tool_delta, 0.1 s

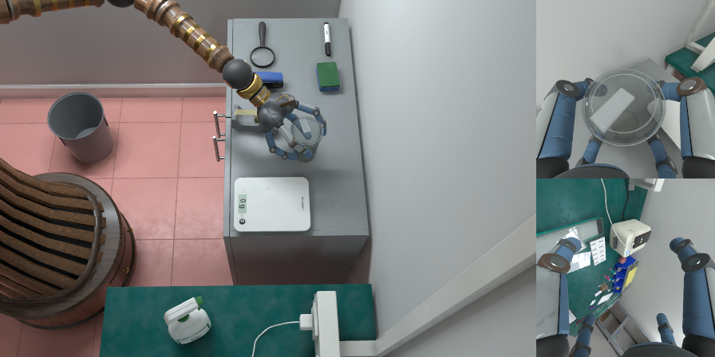R -179 1198 -47, 71 57 -41, 34 -79 -50, 195, tips 0 -110 179, 109 0 179, 0 109 179, -109 0 179. L 121 1371 750, 70 56 -45, -5 -59 -81, 101, tips 0 62 178, 56 -1 178, 1 -59 179, -55 1 178. Camera 1470, 1 91 42, 100 -1 0

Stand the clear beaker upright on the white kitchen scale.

R500500500t500500500i500500500m500500500 L507507494500500500485t500495499i493502499m499512497r511497498
